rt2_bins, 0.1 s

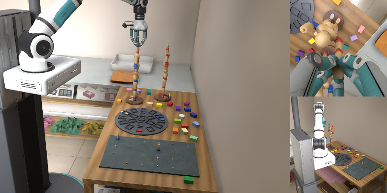R 359 594 369, 2 -1 -100, 16 99 -1, 7, tips 0 -13 146, 11 -3 145, 8 9 147, -6 8 145, -10 -3 145. Base. Camera 810 -1036 790, -21 89 -41, 96 26 6

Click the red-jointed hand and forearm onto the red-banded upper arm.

0 128 128 125 128 128 128 255 128 128 128 128 128 128 128 128 128 128 128 128 128 128 128 128 128 128
